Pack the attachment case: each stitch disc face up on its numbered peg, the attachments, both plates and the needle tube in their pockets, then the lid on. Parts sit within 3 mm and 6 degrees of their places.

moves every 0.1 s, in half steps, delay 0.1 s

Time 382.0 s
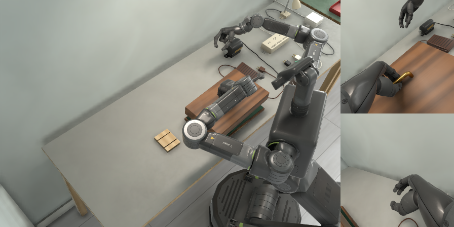C552 R572805597459570442419500558025t515527624i524567626m507566625r490540566l479539559e685780583 L578813519510599507557500418000t516458623i522447625m505451622r488453621l472448609e531779440

L506522499
L503510497
hold
hold
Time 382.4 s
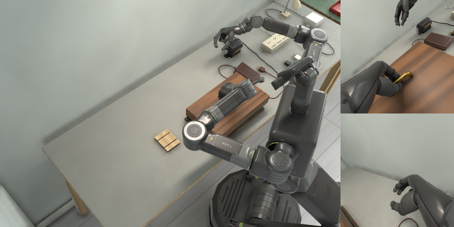C552 R572805597459570442419500558025t515527624i524567626m507566625r490540566l479539559e685780583 L580819520510599507555500417000t516458623i522447625m505451622r488453621l472448609e532783441

hold
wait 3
L500498497
hold
hold
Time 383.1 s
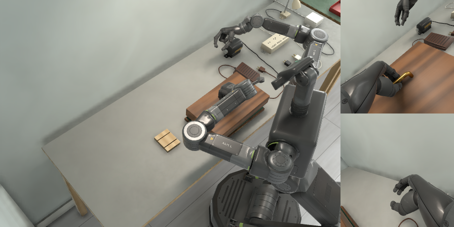C552 R572805597459570442419500558025t515527624i524567626m507566625r490540566l479539559e685780583 L580819520510599507555500417000t516458623i522447625m505451622r488453621l472448609e532783441

hold
L496500502497502500500
L491504505494502501500
L488508505493502499500
L488508505491502498500
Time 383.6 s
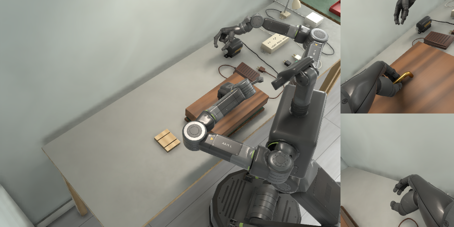C552 R572805597459570442419500558025t515527624i524567626m507566625r490540566l479539559e685780583 L579820521510599505555499416000t516458623i522447625m505451622r488453621l472448609e532783441

L489506507493502499500
L491506505493502499500
L495506503t499472486l502505498
L498508499
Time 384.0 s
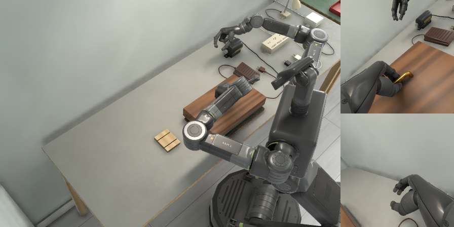C552 R572805597459570442419500558025t515527624i524567626m507566625r490540566l479539559e685780583 L576822522511599499553493416000t516458623i522447625m505451622r488453621l472448609e532784442

L501508498
L501508496
L505502494
L509500489
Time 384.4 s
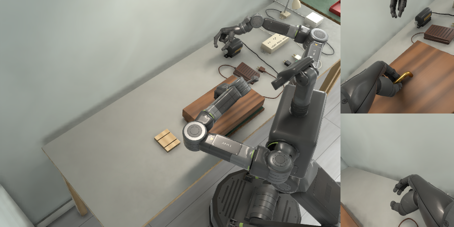C552 R572805597459570442419500558025t515527624i524567626m507566625r490540566l479539559e685780583 L576825523511599498553493416000t516458623i522447625m505451622r488453621l472449609e532785442

L512496489
L512496489
L509496492
L509498495502500501500
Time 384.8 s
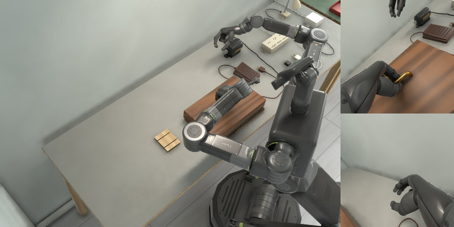C552 R572805597459570442419500558025t515527624i524567626m507566625r490540566l479539559e685780583 L578825521511599498553493416000t516458623i522448625m505451622r488453621l472449609e532786442

L510502498505500504500
L510502498506500505500
L508504496505500504500
L505506494505500504500t500472486i497523488r500500501l504504498
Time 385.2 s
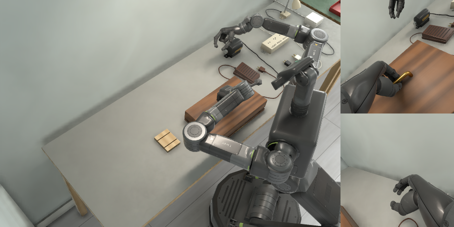C552 R572805597459570442419500558025t515527624i524567626m507566625r490540566l479539559e685780583 L579826521509600501554496416000t515458623i522448625m505452622r488454620l472449609e532786443

L499504492505500504500
L496502492505500504500t501472486i497522489r500501499e497496495
L497500495503500505500r500499500l503503499
L500500497
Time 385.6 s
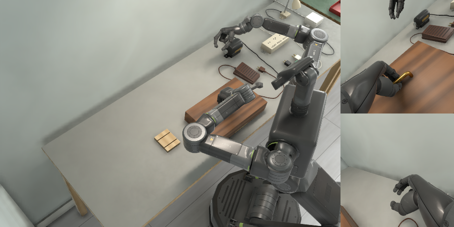C552 R572805597459570442419500558025t515527624i524567626m507566625r490540566l479539559e685780583 L580828520507600504553500415000t515458623i521448625m505452622r488454621l473449609e532787442

Lr500501500
hold
hold
L501502496t500486494i498511495m500501499r501500500l501502499
Lt501500500i500500501m500500501r500499500l499500500
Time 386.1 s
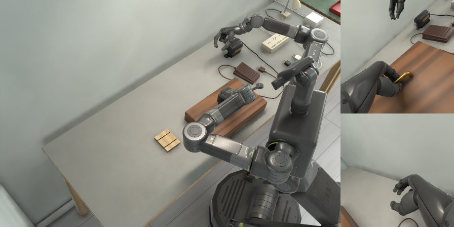C552 R572805597459570442419500558025t515527624i524567626m507566625r490540566l479539559e685780583 L579828520505600505553501415000t515458623i522448625m505452622r488454621l473449609e532787442

Lt500501500i500499500m500499500r500498500l500499500
Lt500502500i501499499m500498500r499497500l500498500
Lt499502500i500499499m500497500r500497500l500497500
Lt499503500i500498500m500497500r500496500l500497500
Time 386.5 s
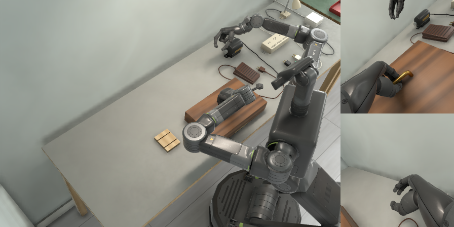C552 R572805597459570442419500558025t515527624i524567626m507566625r490540566l479539559e685780584 L579829520505600505553501415000t516459623i522446625m505450622r488452621l473447609e532787442

Lt499510500i500490500m500490501r500489500l499489500
Lt500515501i500485500m500483502r500478501l499486500
Lt500517501i500483500m500485502r500483501l500482500
Lt500512501m499486502r500490500l500487500
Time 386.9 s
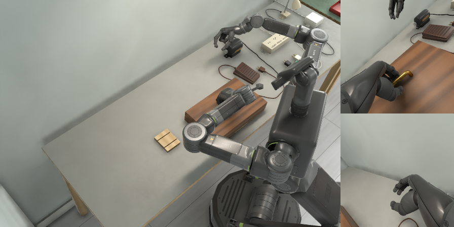C552 R572805597459570442419500558025t515527624i524567626m507566625r490540566l479539559e685780583 L579829520505600505553501415021t515471624i522434625m505436624r488435621l472435609e532787442

Lr500493500l501491500
Lt500503500r500494500l500496500
hold
hold
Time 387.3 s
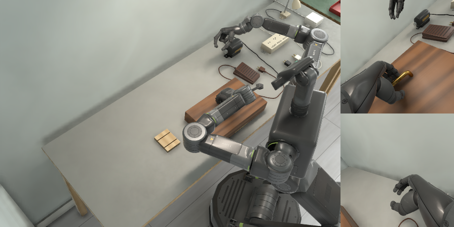C552 R572805597459570442419500558025t515527624i524567626m507566625r490540566l479539559e685780583 L579829520505600505553501415039t515480624i522426625m504426625r488426621l473423609e532787442

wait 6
L500490497
L501476496
L499456492
L498438483
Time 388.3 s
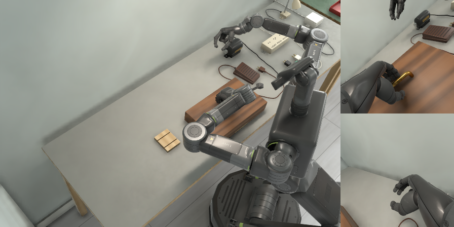C552 R572805597459570442419500558025t515527624i524567626m507566625r490540566l479539559e685780583 L579827520505600505553501415040t515481624i522426625m504426625r488425621l472423609e532786442

L495426468
L493424448e485456467
L489432431e482460452
L487446425e482470444
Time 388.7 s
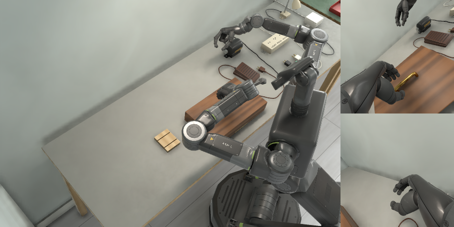C552 R572805597458570442419500558025t515527624i524567626m507566625r490540566l479539559e685780583 L578813514505600505553501415040t515481624i522426625m504426625r488425621l472423609e530779438

L487462427
L489474437
L491484451
L495490465
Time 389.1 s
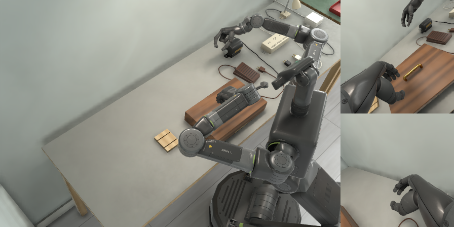C552 R572805597459570442419500558025t515527624i524567626m507566625r490540566l479539559e685780583 L575805500505600505553502416040t515481624i522426625m504426625r488425621l472423609e527774427

L496494479
L500496490
hold
hold
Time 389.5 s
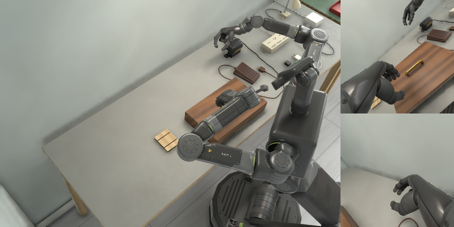C552 R572805597459570442419500558025t515527624i524567626m507566625r490540566l479539559e685780583 L575803495505600505553501415040t515481624i522426625m504426625r488425621l472423609e526774422

hold
hold
hold
hold
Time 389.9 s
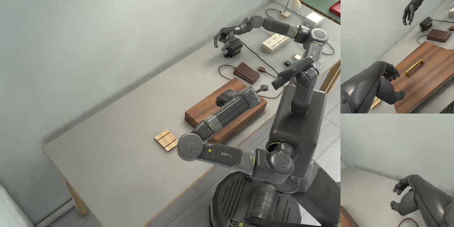C552 R572805597459570442419500558025t515527624i524567626m507566625r490540566l479539559e685780583 L575803495505600505553501415040t515481624i522426625m504426625r488425621l472423609e526774422

hold
hold
hold
hold
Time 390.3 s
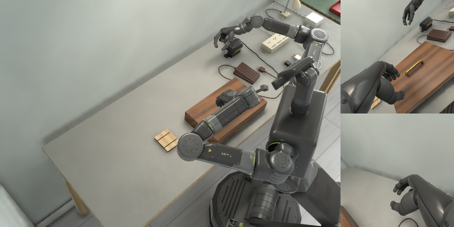C552 R572805597459570442419500558025t515527624i524567626m507566625r490540566l479539559e685780583 L575803495505600505553501415040t515481624i522426625m504426625r488425621l472423609e526774423

done
